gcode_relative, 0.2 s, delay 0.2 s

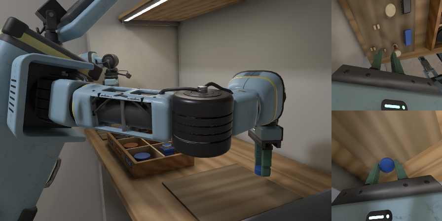R 502 -488 67, 0 -1 -100, 63 78 -1, 40. L 491 354 154, 0 0 -100, -64 -77 0, 24. Base. Camera -85 -843 358, 59 78 -19, 79 -61 -4

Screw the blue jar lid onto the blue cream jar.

T1 G91 G1 X-5.3 Y33.0 Z4.5 A-0.2 B0.0 C8.4 S35.1
